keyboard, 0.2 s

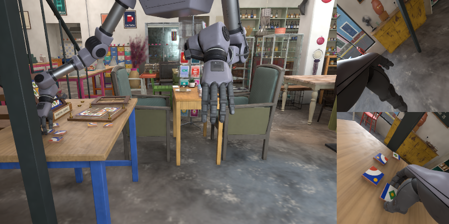R -598 366 993, 0 100 0, 3 0 -100, 45, tips 15 15 124, 23 75 125, 5 75 125, -11 40 66, -27 38 59. L 106 157 560, 0 100 0, 15 0 99, 96, tips 15 12 123, 26 -105 124, 5 -106 125, -16 -106 122, -40 -102 103. Base. Camera 1162, 0 27 96, 100 1 0

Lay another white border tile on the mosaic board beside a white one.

R> d1 r2 w3 e1 x17 thumb 0 9 -2 index 0 -3 0 middle 0 -2 0 ring 0 0 -2 little 0 0 -2
